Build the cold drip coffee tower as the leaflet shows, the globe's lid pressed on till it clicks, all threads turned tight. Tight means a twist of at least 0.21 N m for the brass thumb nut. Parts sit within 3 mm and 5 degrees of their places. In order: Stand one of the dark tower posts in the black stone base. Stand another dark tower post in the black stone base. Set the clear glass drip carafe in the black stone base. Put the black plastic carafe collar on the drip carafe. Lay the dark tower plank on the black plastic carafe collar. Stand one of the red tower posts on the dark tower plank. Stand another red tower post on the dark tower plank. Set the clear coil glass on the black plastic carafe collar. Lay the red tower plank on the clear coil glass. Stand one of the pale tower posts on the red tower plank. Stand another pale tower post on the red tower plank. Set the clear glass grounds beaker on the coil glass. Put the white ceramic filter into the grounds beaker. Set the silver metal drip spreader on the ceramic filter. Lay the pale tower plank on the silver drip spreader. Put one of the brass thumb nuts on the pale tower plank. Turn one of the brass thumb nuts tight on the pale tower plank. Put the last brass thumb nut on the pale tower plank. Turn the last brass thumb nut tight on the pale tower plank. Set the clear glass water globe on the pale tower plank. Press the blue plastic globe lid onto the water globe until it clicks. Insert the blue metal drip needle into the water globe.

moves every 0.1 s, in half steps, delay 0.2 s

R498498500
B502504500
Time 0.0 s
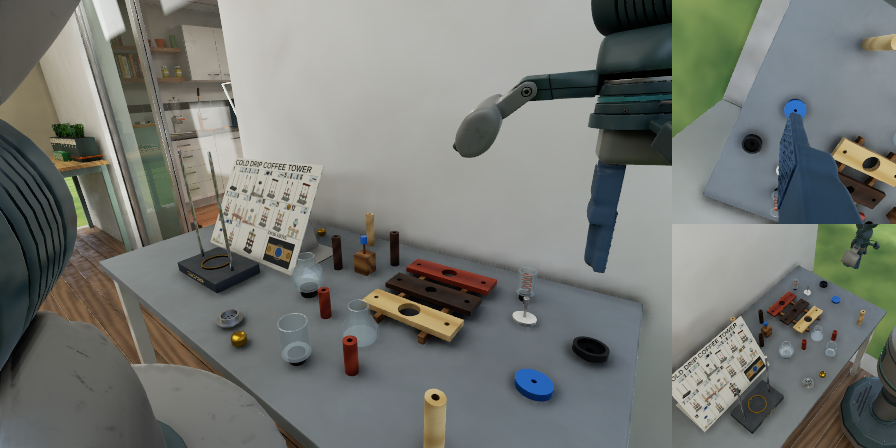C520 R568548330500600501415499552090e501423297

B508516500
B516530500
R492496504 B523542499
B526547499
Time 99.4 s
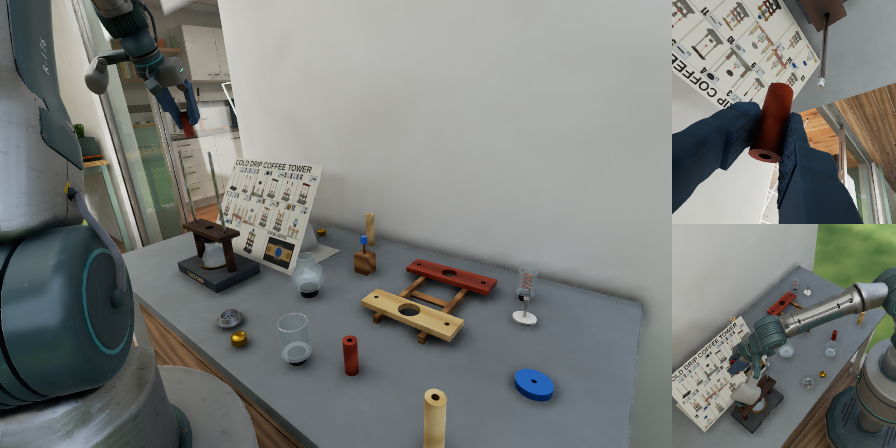C520 R401508473508585552400503509021e424445348

R492514498502504502500
R500504496
hold
hold
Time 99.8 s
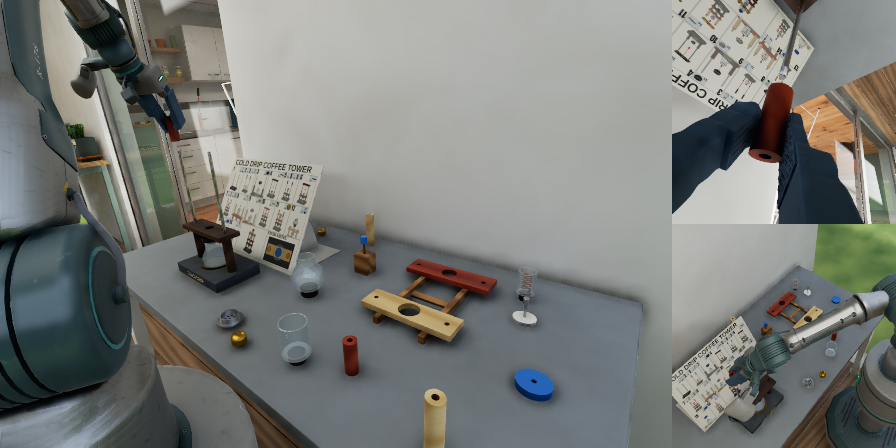C520 R393510474511582556402500519021e420446349

hold
hold
R502496496
hold
hold
R502496496
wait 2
R502500498
R504504500502500502500
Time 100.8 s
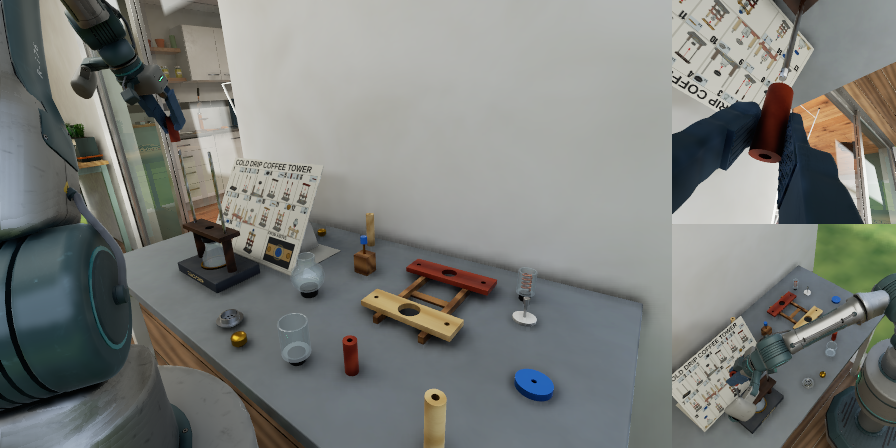C520 R393510474511582556402500519021e420446349

R504506502
R504506500502500502500
R502506498
R500508498
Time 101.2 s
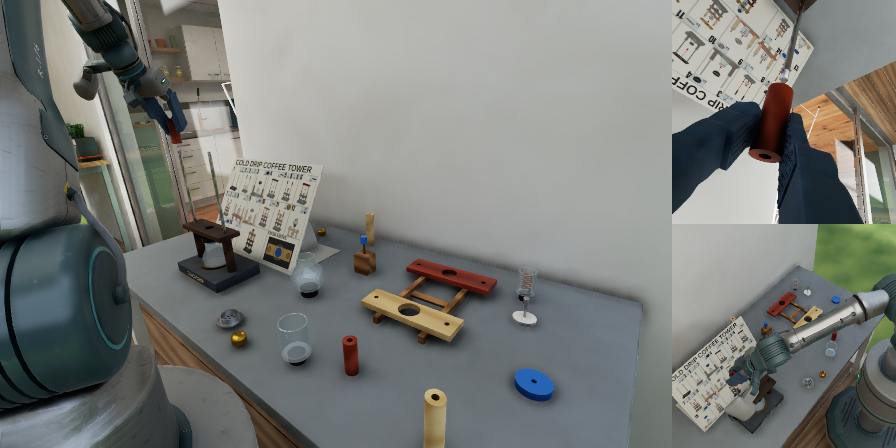C520 R394512475510582557402499519021e420446349

R500508496
R500510496
R502508496
R502508498
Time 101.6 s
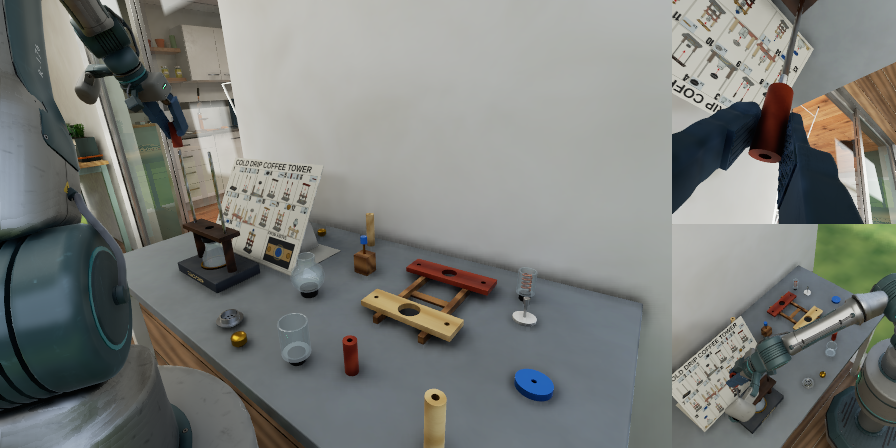C520 R394514475510582557402499519021e420446349

R500508498
R500508496
R500508496
R502508496
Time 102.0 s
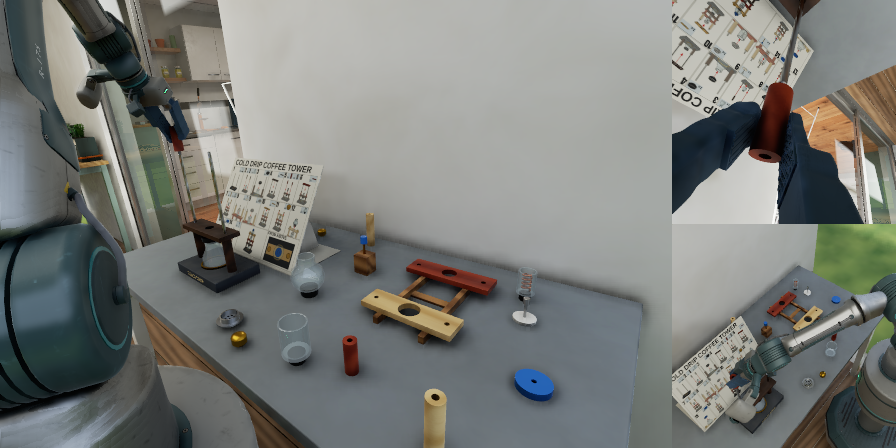C520 R394516475510582557402499519021e420447350

R502510496
R500508496
R500506498
R500504498
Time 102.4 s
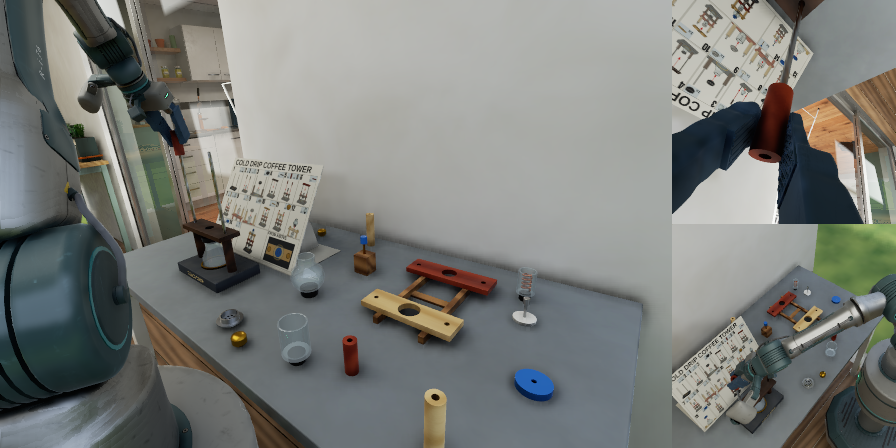C520 R394519474510582557402499519021e420447350

hold
hold
hold
R502516496
R502538496
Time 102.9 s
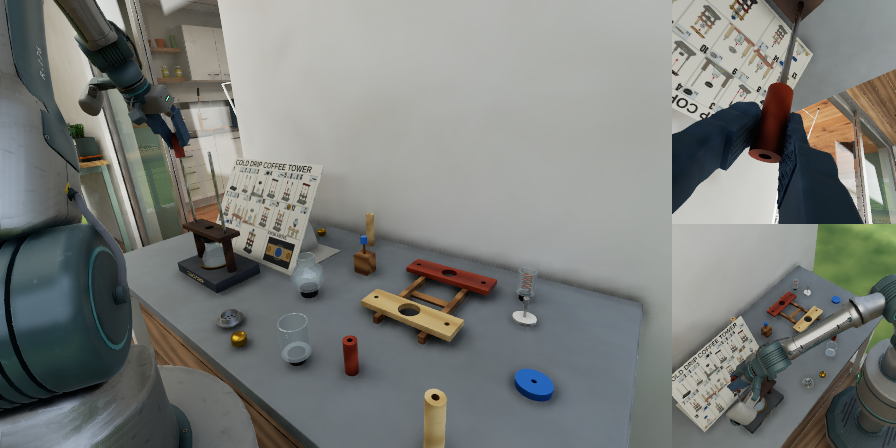C520 R394520475510582557402499519021e420447350

R500562496
R500572496
R500580496
R500578496
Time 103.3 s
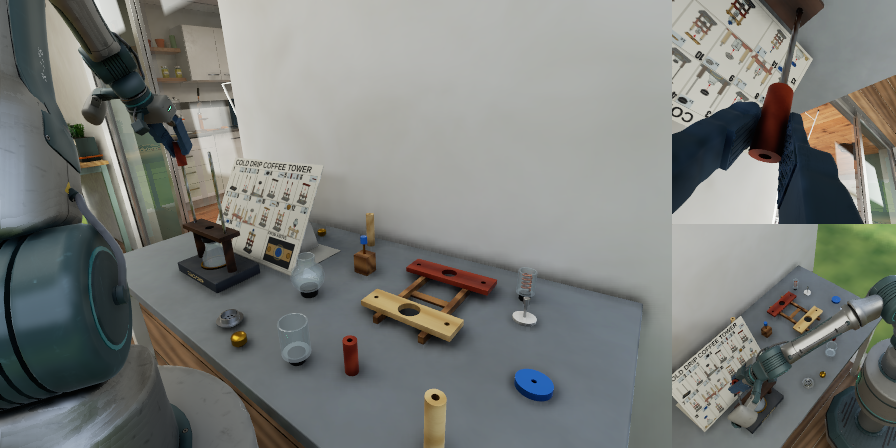C520 R394528475510582557402499519021e419448352

R500580496
R500578496
R500580496
R500574496
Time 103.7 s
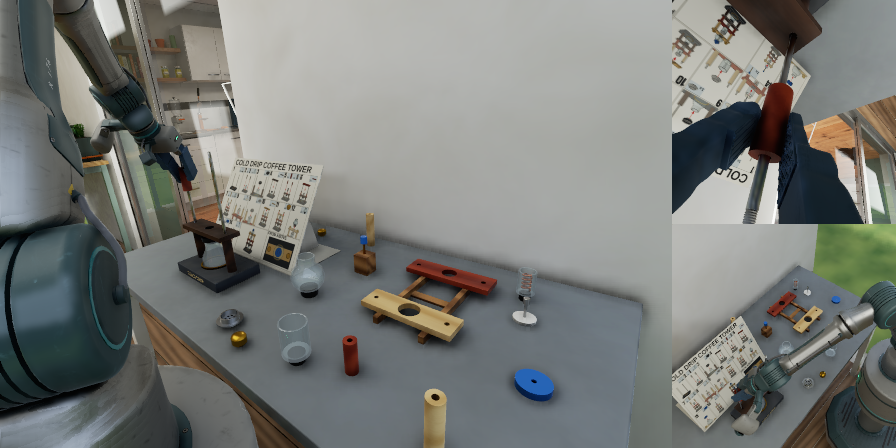C520 R394545475510582557402499520021e417451356

R500562496
R500546496
R500530496
R500516498
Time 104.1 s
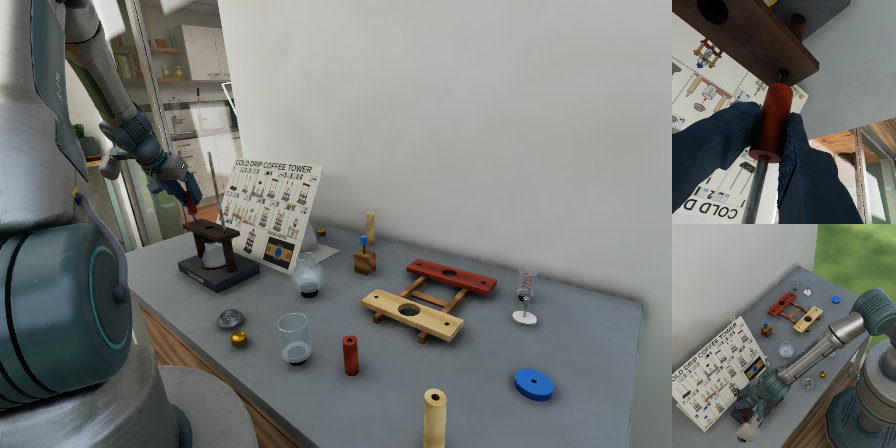C520 R394560475511582557402499520021e415456362

R500506498
hold
hold
hold
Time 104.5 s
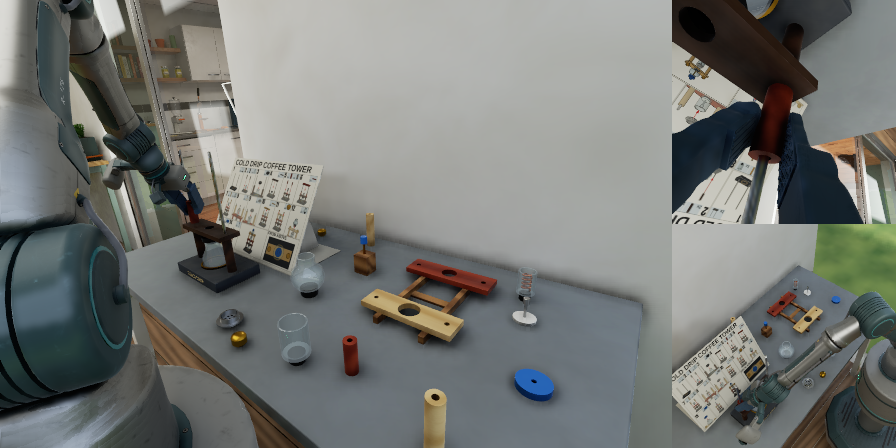C520 R394565475511582557402499520021e414458364

R500496496500500500507
R500496498500500500515
hold
R500496498
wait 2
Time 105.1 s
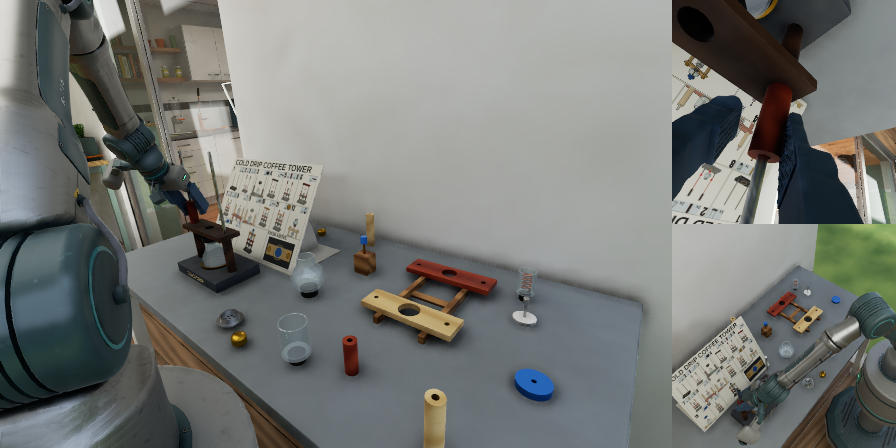C520 R394565475511582557402499520036e414458364

hold
R497482486
R493464472
R491446448500498500500
R496444426498494500500
R507458406496488500500
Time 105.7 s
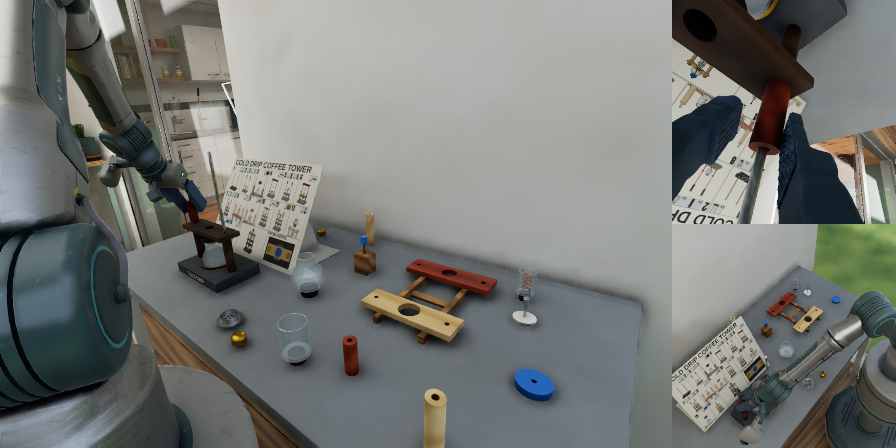C520 R393562473511582557402499520036e415456361

R517478395492482498500
R528496388490478499500
R536506388490476499500
R546510389490474499500
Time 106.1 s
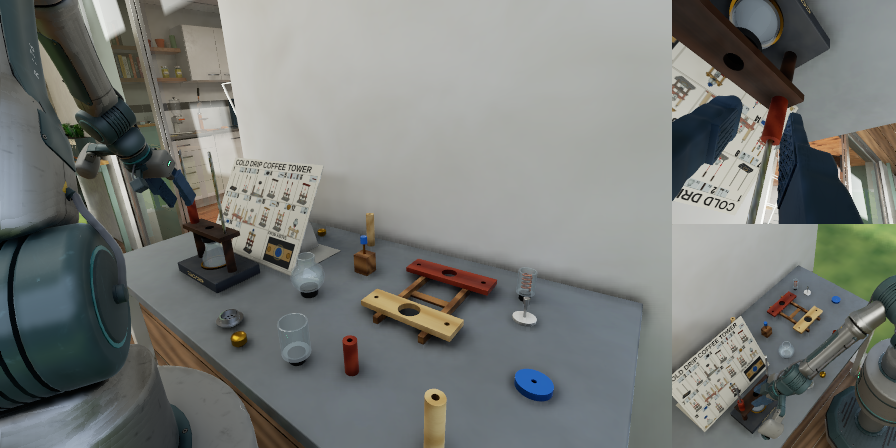C520 R394554455506583556401500512036e419445347

R552512393490472497500
R555512401492472498500
R558510413492474498500
R554508427494476498500
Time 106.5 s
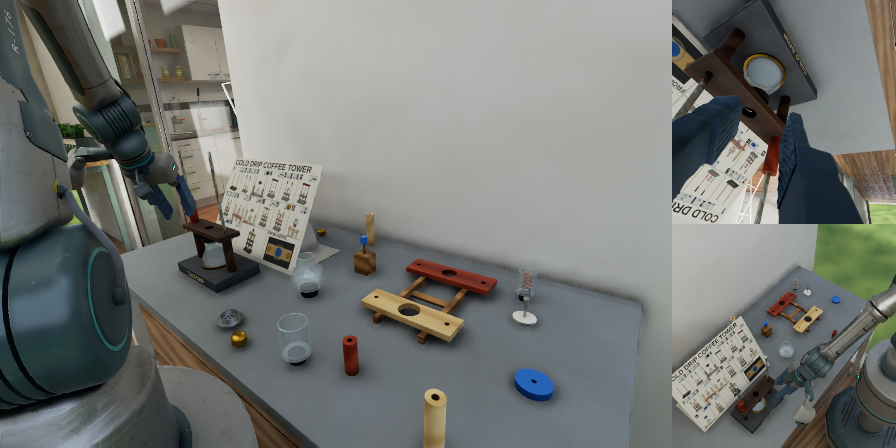C520 R402556433498586551400501493036e428438332

R551508439494480498500
R549506447496482498500
R552506451496482498500
R556506451496482500500
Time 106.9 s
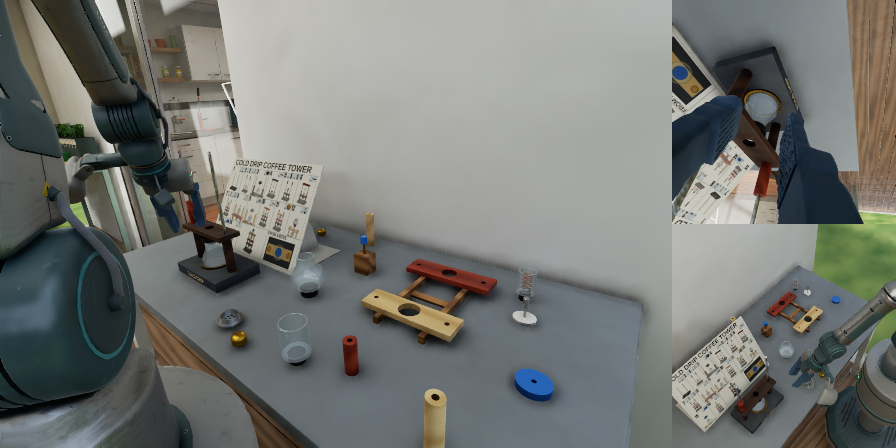C520 R413558418489588547403501476036e434434321

R564508451496480500500
R573508444496476500500
R581510438496472500500
R587510435498470500500
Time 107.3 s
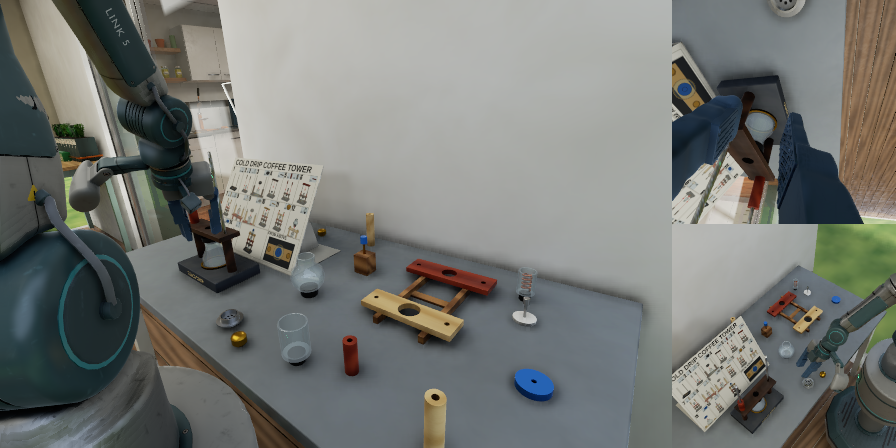C520 R424559408483589543407500463036e438433314

R589512433498470500503
R591512433498470502500
R589512433498470502500
R591512435500470502500
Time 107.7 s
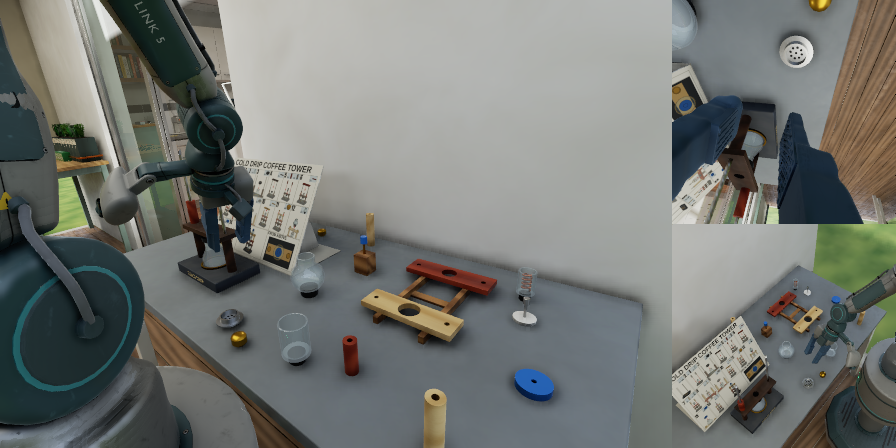C520 R442561396473588538417499444036e441433311

R591512433500470502500
R593512433500470502500
R593512431502470502500
R593514433502468504500
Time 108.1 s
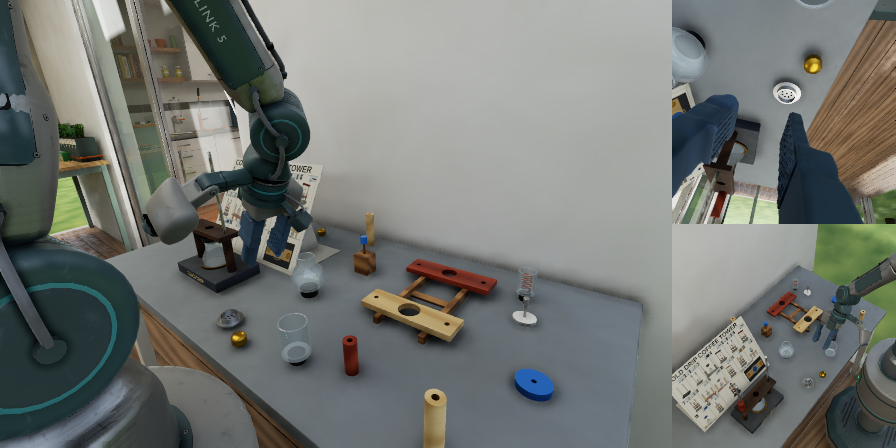C520 R460563383463587533431498428039e448434314

R593518433502468504500
R591530435502470504500
R583544438504474504500
R567562448502478504500
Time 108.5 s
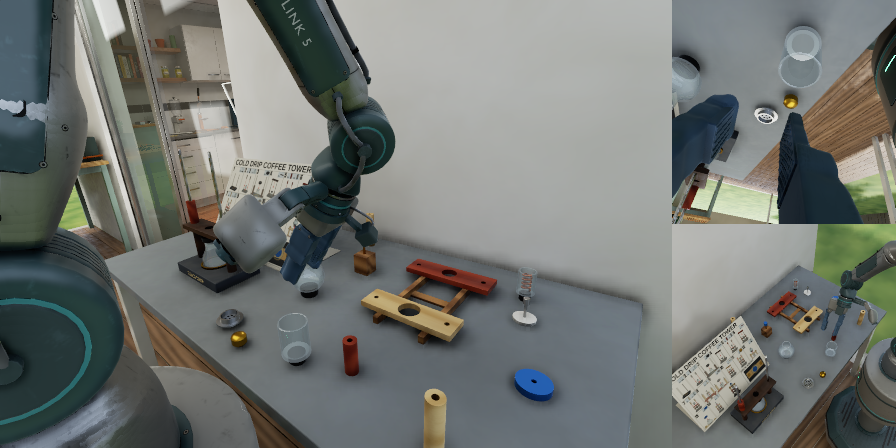C520 R480566370453584527448499415039e462437318

R552574461502482502500
R529568478500488500500
R511552489
R500526496
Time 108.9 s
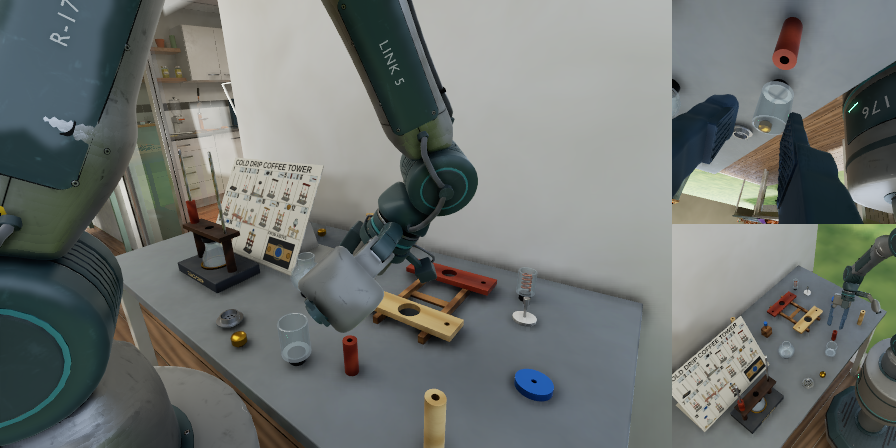C520 R494578359446581522462500408039e483445322

hold
R498500498
hold
hold
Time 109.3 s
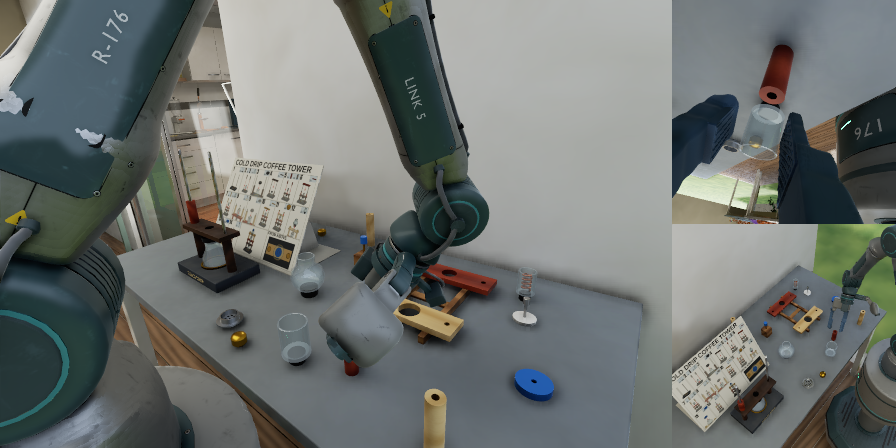C520 R496585358446582521464500407039e489449325

hold
R498498500
R496498502
hold
hold
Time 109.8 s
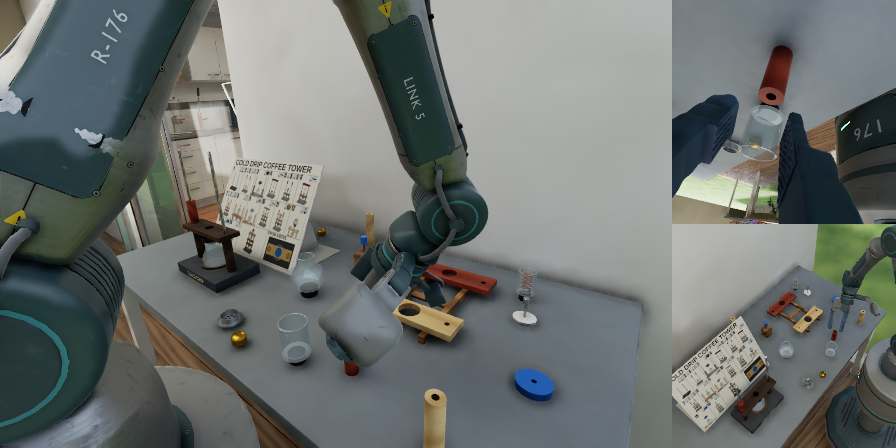C520 R496585358446582521464500407039e489449325

hold
R498510500
R498526502
R498538502
R500542502
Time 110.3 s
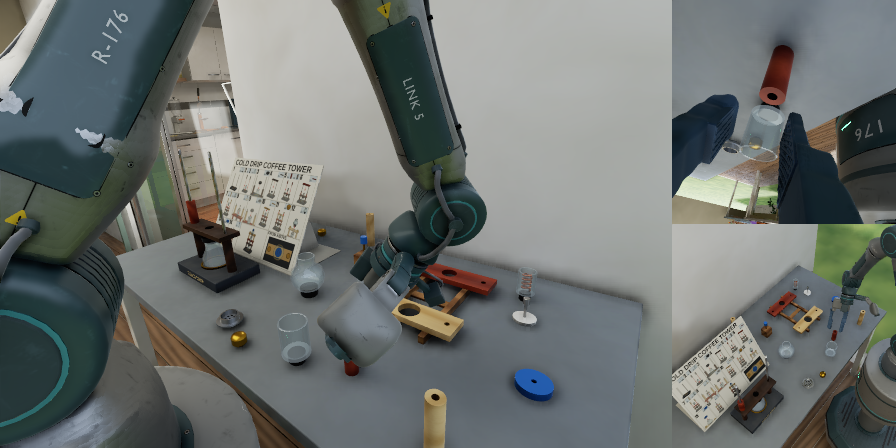C520 R496586358447582521464500407039e489449325

R500540502
R498534502
R498524502
R498516502
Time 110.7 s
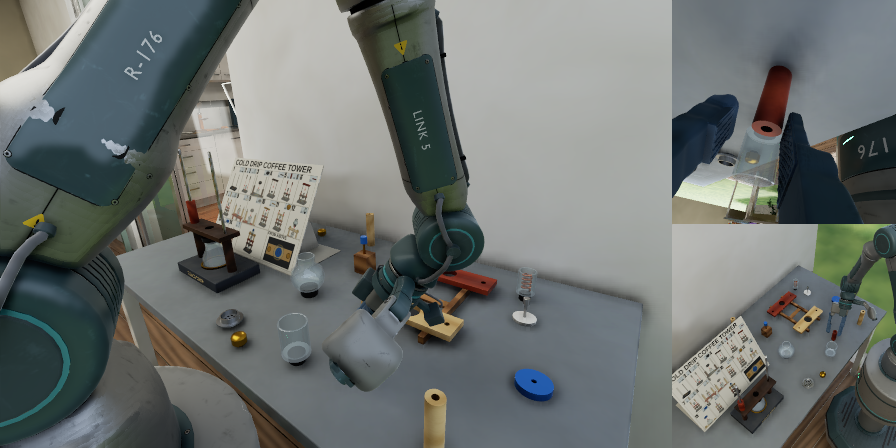C520 R496595359446582521464500407039e496455329

R500508500
hold
hold
R498498500500500500477
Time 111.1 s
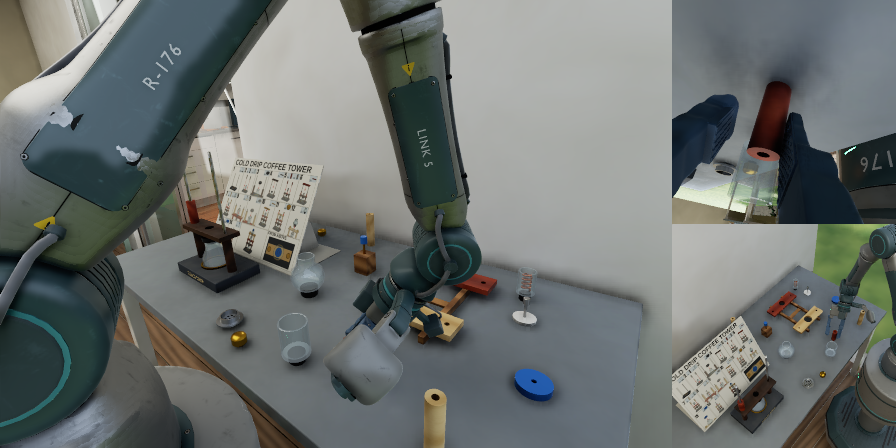C520 R496599359446582521464500407039e499458330

hold
hold
hold
hold
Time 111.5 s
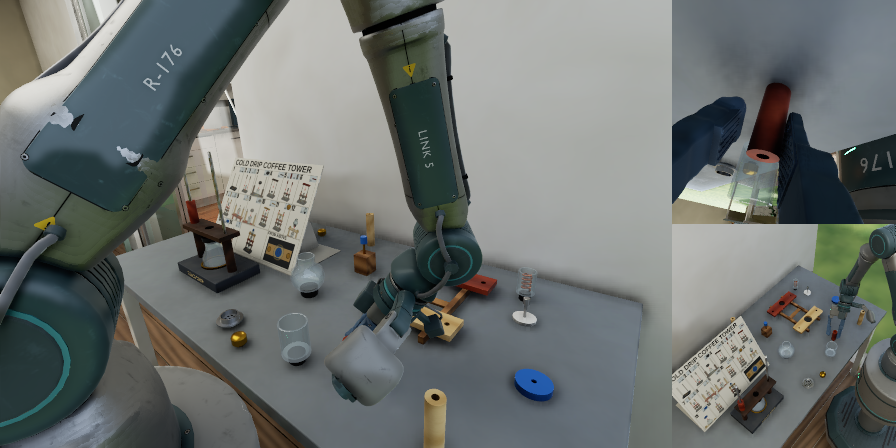C520 R496599359446582521464500407023e499458330

hold
R496496500500500500493
R496486500
R498472498
R498458498
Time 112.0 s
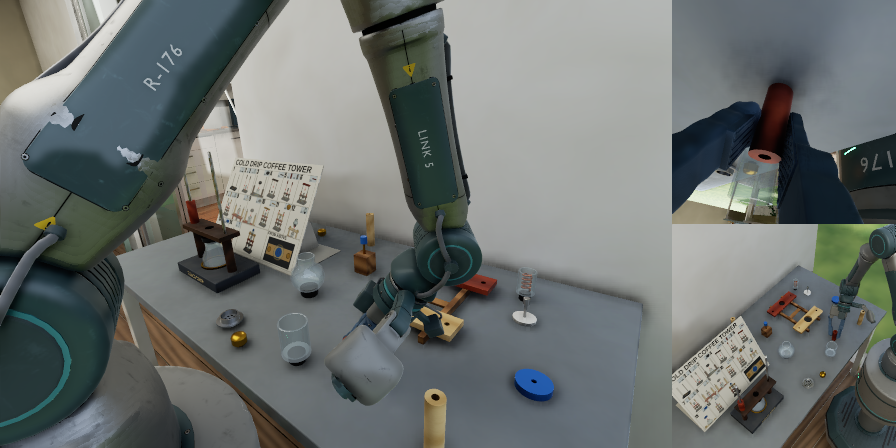C520 R496599359446582521464500407021e499458330

R498452498
R498458500
R498468500
R498482500
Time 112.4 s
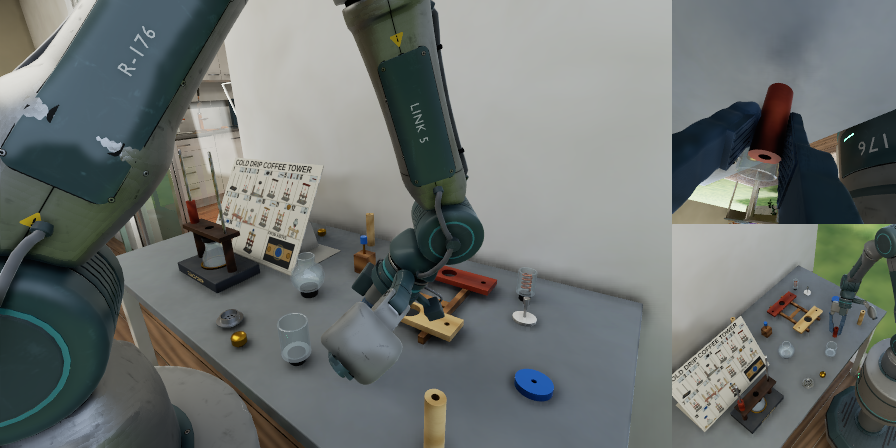C520 R496591359447582521464500407021e494453328

hold
hold
R489488511
R477474523
R462456540
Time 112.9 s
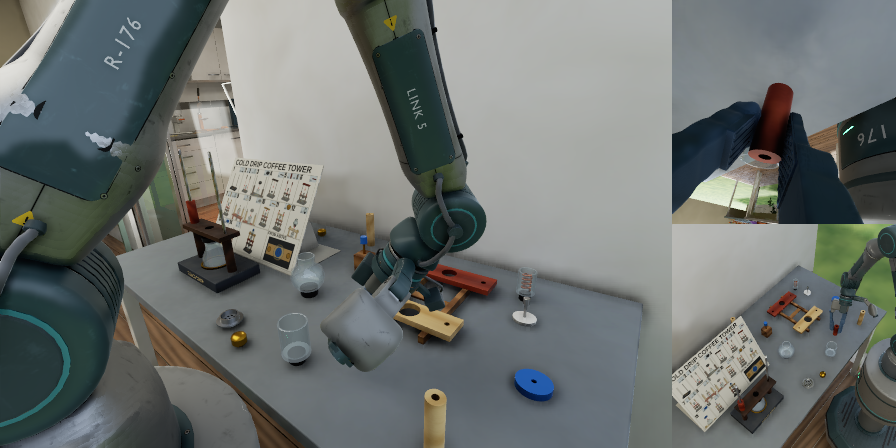C520 R496588359446582521464500407021e491451326

R451444553
R443436561
R441434563
R441432565
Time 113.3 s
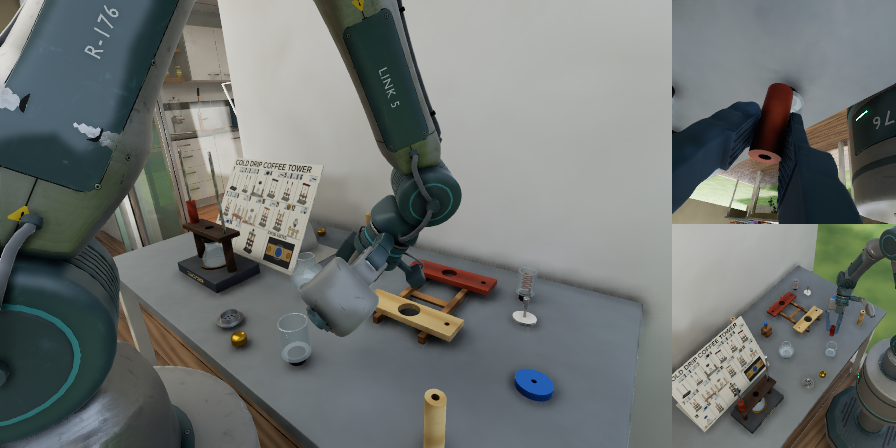C520 R490580367447582520464500407021e482446328

R443432567
R441432567
R441432565
R441432565502502500500
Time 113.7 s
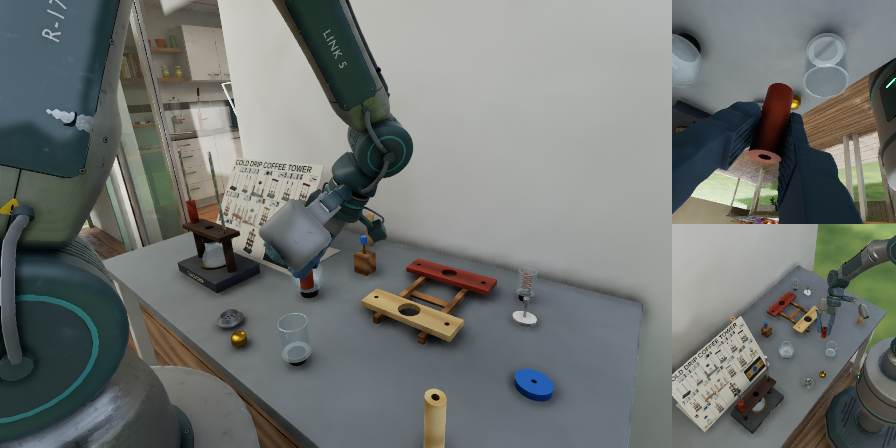C520 R478567380447582520465499407021e467440327

R443432567
R441432567
R443432567
R443430567
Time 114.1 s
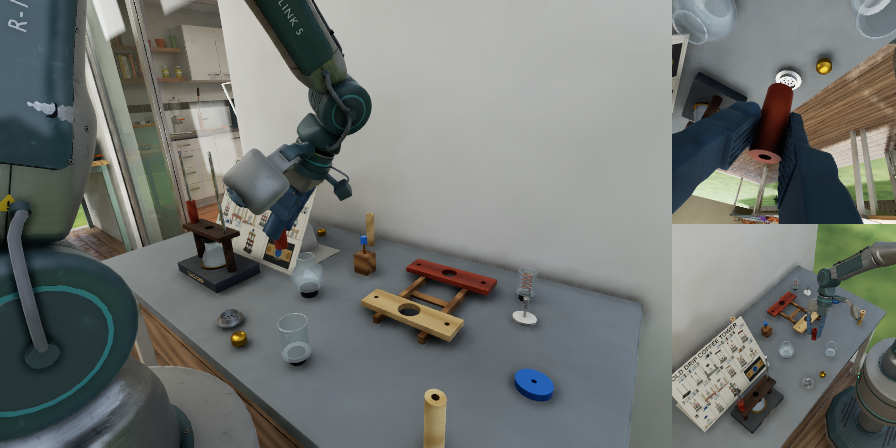C520 R466553394447583520464500407021e456437324

R441430567
R441432567
R443432567
R443432567
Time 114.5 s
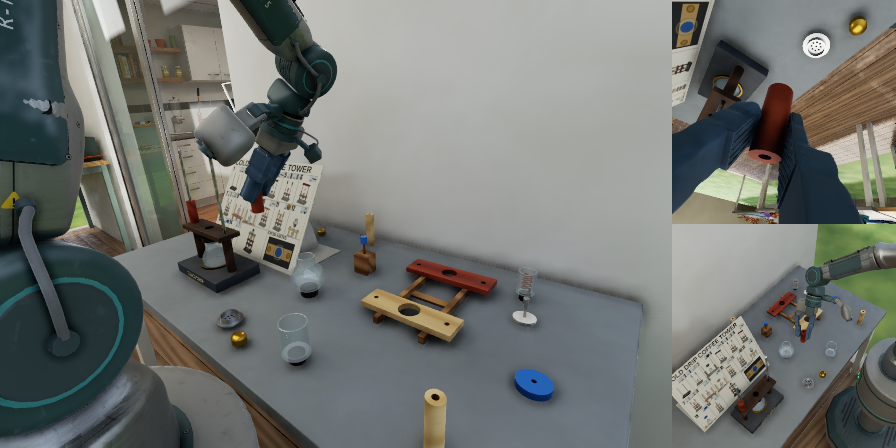C520 R453539408447582520464499407021e450436323

R443430565
R443432565
R443432565
R441436567
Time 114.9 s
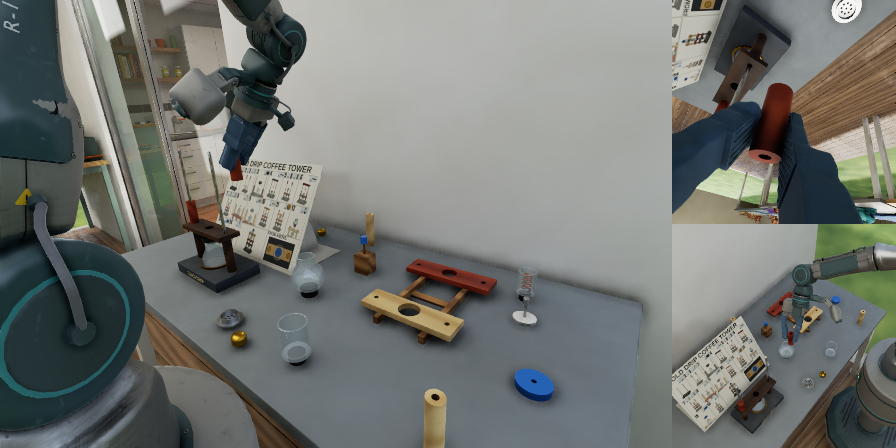C520 R441526422447582520464499407021e447436326

R443440565
R447452561
R453466553
R466490536
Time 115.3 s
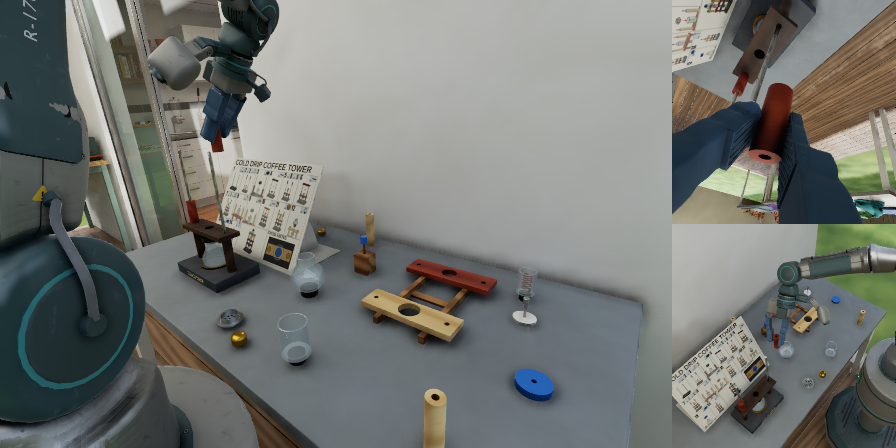C520 R429513436447582519464499407021e445437332

R481506519
R492508506
R498502500
hold
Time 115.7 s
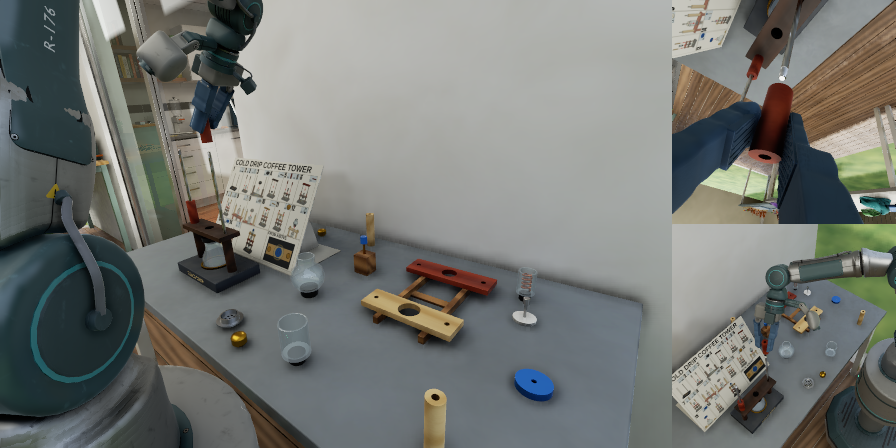C520 R422510444446582520464499407021e444440338

R502498496
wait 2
R502496496
R504496494
hold
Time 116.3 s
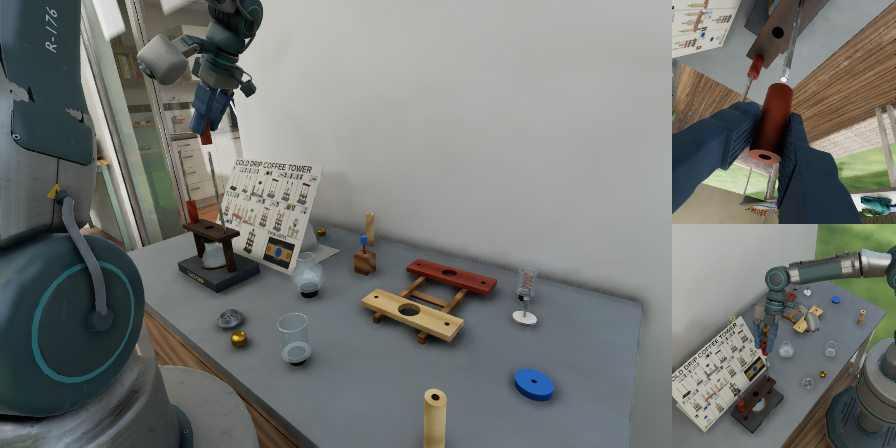C520 R421511444446582520464499407021e444440339

hold
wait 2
R500502498
R500506498
R500508498
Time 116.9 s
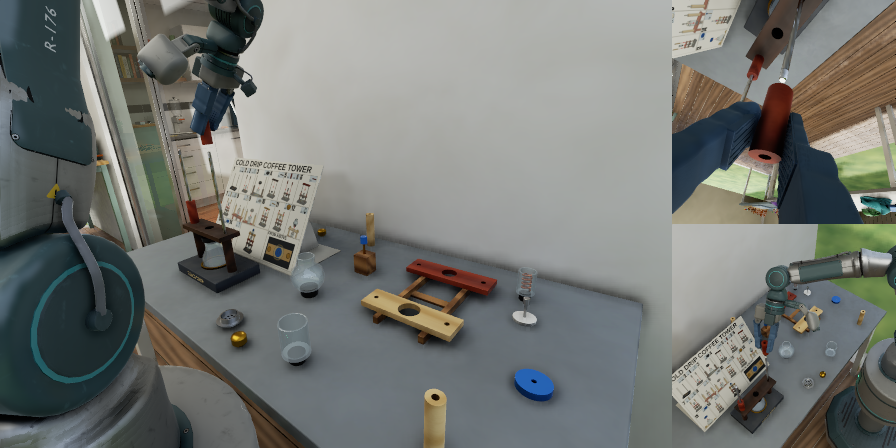C520 R422511444446582520464499407021e444440338

R500508496
R502508496
R502508496
R502508498
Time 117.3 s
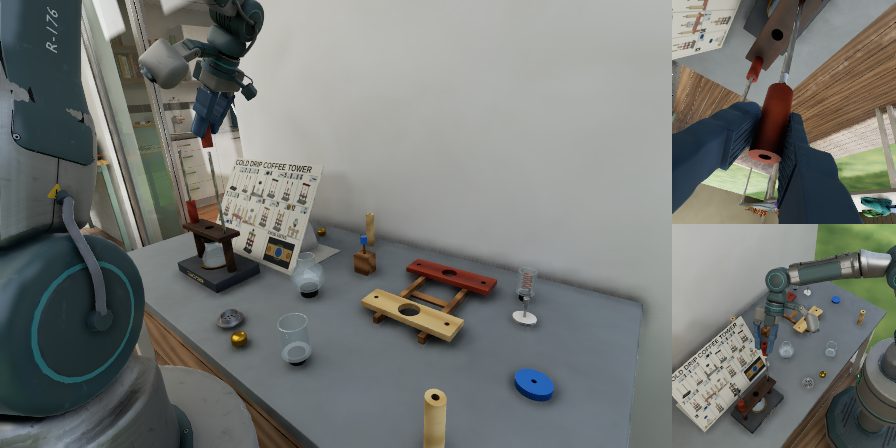C520 R422513444446582520464499407021e444440339

R500508498
R500508496
R500508496
R502508496
